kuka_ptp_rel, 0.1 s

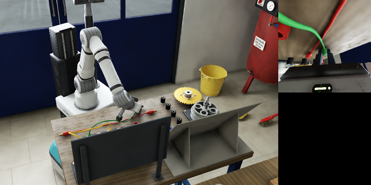R joints 11 17 108 38 79 48, 490 55 16, -17 64 -75, -96 -26 -1, 16. Torso joints 301. Base. Camera 1393 -790 1030, -59 55 -59, 67 74 3

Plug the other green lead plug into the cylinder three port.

GRIP(0.2)
